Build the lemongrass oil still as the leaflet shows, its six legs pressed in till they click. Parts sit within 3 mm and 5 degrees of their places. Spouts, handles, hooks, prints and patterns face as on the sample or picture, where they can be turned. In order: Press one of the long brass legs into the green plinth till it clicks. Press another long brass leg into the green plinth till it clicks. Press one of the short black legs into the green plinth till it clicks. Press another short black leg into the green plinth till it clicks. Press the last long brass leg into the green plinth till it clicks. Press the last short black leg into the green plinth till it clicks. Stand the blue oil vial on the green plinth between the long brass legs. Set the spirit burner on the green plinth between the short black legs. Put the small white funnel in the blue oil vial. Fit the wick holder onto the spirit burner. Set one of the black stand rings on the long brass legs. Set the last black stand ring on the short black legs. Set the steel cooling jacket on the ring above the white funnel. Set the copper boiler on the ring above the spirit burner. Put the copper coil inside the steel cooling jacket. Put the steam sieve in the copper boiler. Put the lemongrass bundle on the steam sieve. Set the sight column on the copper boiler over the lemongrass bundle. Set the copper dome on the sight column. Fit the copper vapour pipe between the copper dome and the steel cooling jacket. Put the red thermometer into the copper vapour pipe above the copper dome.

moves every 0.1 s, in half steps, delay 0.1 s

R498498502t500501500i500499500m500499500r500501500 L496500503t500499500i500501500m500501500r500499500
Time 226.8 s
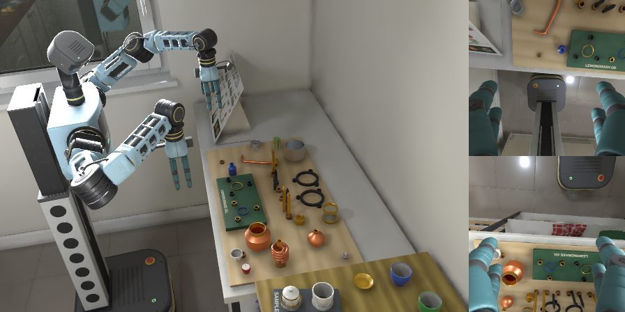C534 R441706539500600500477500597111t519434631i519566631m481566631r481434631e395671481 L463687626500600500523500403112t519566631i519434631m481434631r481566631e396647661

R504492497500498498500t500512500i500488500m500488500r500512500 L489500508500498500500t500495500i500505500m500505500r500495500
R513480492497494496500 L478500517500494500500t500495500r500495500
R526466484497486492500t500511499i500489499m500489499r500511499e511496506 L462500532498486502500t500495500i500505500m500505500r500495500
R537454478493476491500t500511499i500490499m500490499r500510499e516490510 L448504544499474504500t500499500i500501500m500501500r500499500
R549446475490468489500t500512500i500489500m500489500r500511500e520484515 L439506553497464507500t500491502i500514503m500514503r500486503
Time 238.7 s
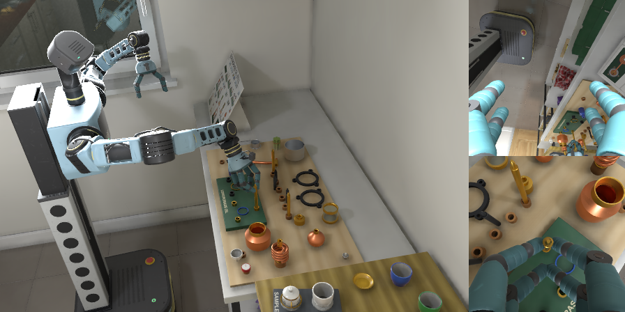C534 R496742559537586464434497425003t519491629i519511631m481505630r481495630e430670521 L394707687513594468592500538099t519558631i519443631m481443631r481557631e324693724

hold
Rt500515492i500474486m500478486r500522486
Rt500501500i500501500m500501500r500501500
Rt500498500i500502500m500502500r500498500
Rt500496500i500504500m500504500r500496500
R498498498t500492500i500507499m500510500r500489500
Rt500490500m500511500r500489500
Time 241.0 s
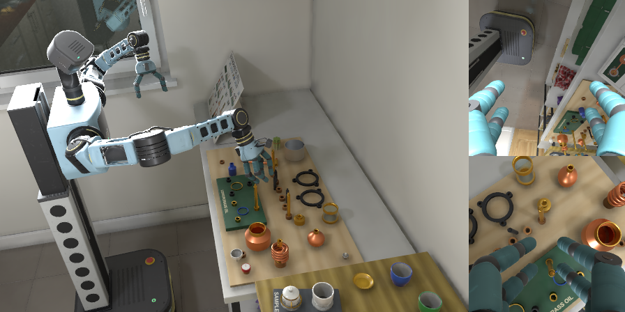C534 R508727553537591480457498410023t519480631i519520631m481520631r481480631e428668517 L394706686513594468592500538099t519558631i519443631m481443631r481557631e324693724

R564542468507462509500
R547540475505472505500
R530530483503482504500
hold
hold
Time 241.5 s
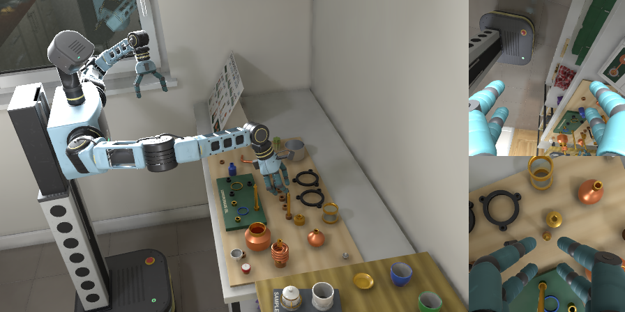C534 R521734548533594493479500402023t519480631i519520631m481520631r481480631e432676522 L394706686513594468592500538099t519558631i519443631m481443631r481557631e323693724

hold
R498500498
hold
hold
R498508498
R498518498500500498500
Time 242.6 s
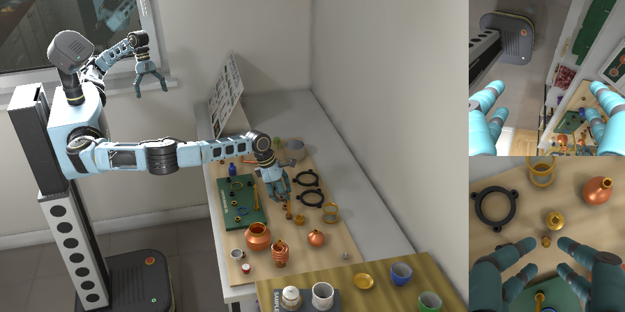C534 R522742547534594493481499402023t519480631i519520631m481520631r481480631e433679523 L394706686513594468592500538099t519558631i519443631m481443631r481557631e323693724

R498520498
hold
hold
hold
hold
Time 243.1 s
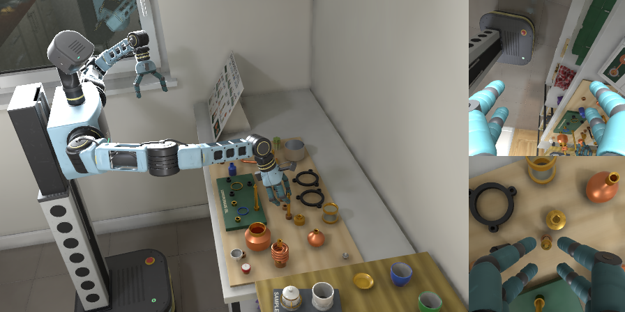C534 R522745547534594493481500402023t519480631i519520631m481520631r481480631e433681523 L394706686513594468592500538099t519558631i519443631m481443631r481557631e323693724

Rt500504500i500495500m500494500r500505500
hold
Rt500504500i500495500m500494500r500505500
Rt500504500i500495500m500494500r500505500
Rt500504500i500495500m500494500r500505500
Rt500504500i500495500m500494500r500505500
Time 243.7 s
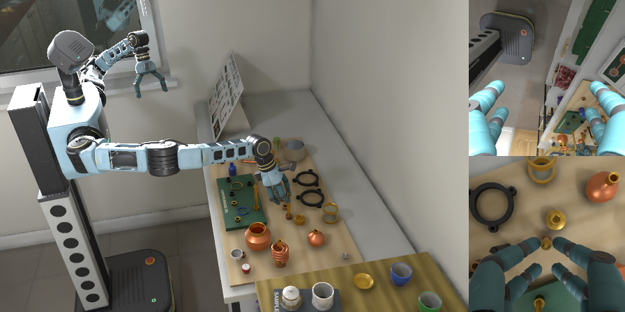C534 R522745547534594493481500402011t519486631i519514631m481512631r481487631e433681523 L394706686513594468592500538099t519558631i519443631m481443631r481557631e323693724

Rt500504500i500494500m500494500r500505500
Rt500499500i500500499m500494499r500505500
Ri500500499m500496500r500505500
Rt500506498i500489496m500492497r500507497
Rt500519491i500471485m500475484r500524485
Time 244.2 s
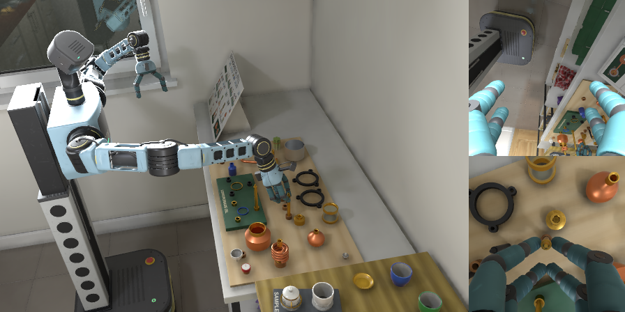C534 R522745547534594493481500402009t519486631i519512631m481506632r481493631e433681523 L394706686513594468592500538099t519558631i519443631m481443631r481557631e323693724

Rt500529483i500459470m500462468r500537470
R496496501t500531479i500457463m500460462r500540464
R496484501t500530480i500457464m500461463r500539465
R496470499t500530481m500461464
R492454499
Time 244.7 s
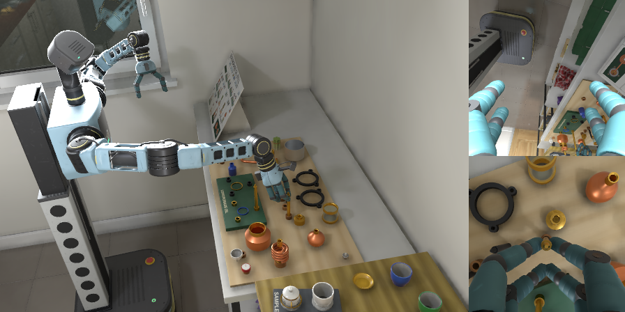C534 R522744547534594493481499402003t519489630i519510631m481504630r481495630e433681523 L394706686513594468592500538099t519558631i519443631m481443631r481557631e323693724

R481446497
R453444495e477458453
R422448489
R389456486
R368466485
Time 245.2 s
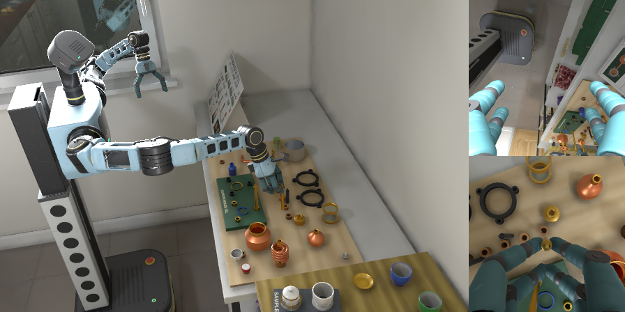C534 R515734547535594493481499402003t519489630i519510631m481504630r481495630e429675516 L394707687513594468592500538099t519558631i519443631m481443631r481557631e323693724

R356478485
R354490485
R360506486
R375520488
R406530492
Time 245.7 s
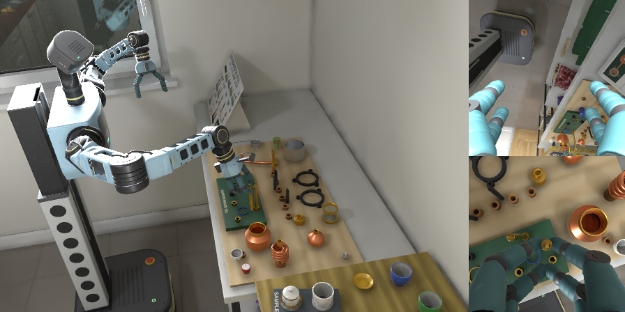C534 R488732544535593493481500402003t519489630i519510631m481504630r481495630e415672495 L394706686513594468592500538099t519558631i519443631m481443631r481557631e324693724

R438534493e472512474
R467526497
hold
Rt500529482i500457463
hold
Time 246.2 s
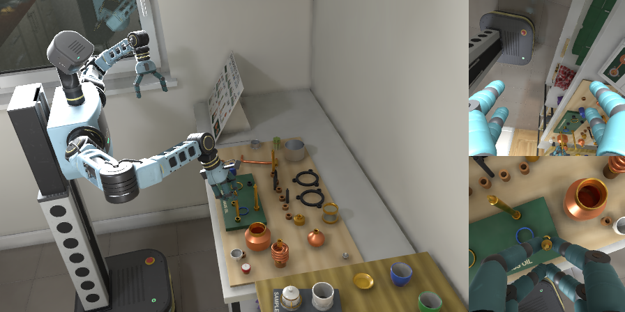C534 R478737543534594493481500402003t519489630i519510631m481504630r481495630e409675489 L394706686513594468592500538099t519558631i519443631m481443631r481557631e324693724

hold
hold
R498500498496500501500
R498502498492500503500
R498506498492500503500
R498508500
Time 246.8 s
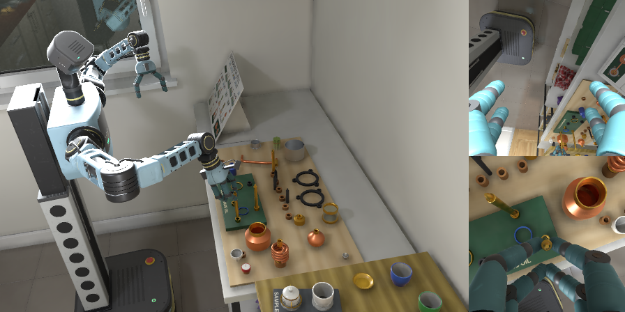C534 R478737542533594491481497402003t519489630i519510631m481504630r481495630e410675490 L394706686513594468592500538099t519558631i519443631m481443631r481557631e324693724

R498510500
R498512498
R498512498
R498512498
R498512500500500498500
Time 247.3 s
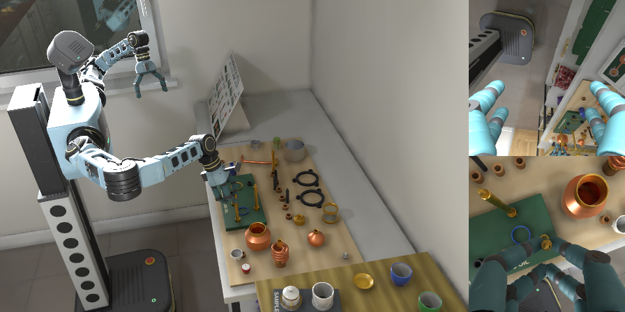C534 R478740542532594489481495402003t519489630i519510631m481504630r481495630e411675491 L394706686513594468592500538099t519558631i519443631m481443631r481557631e324693724

R498514500
R498514500
R498514500
R498516498
R498520498
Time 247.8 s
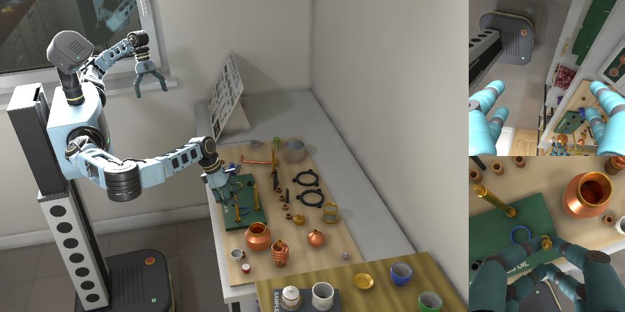C534 R478742543534594489481495402003t519489630i519510631m481504630r481495630e411675491 L394706686513594468592500538099t519558631i519443631m481443631r481557631e324693724

R498522498
R498526498
hold
hold
R497516496
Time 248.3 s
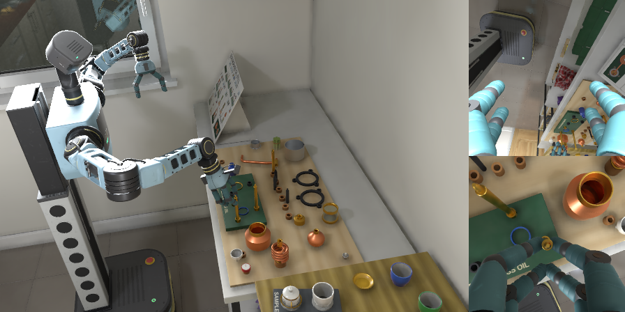C534 R478742543535593489481496402003t520490629i519510631m481504630r481495630e411676491 L393707687513594468592500538099t519558631i519443631m481443631r481557631e324693724

R497508496
R497502496
R497496496
R498494498
R498494498
